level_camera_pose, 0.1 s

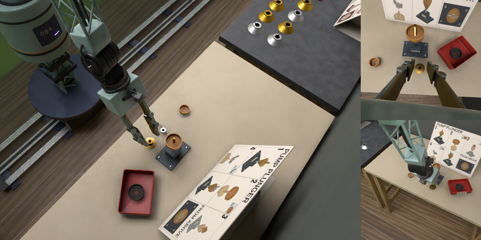R -70 967 408, 36 87 -33, -67 0 -74, 45. Camera 1896, 4 90 44, 100 -5 0
R483742352536587467433500426045

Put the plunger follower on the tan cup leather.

R483748352537587468435500424036
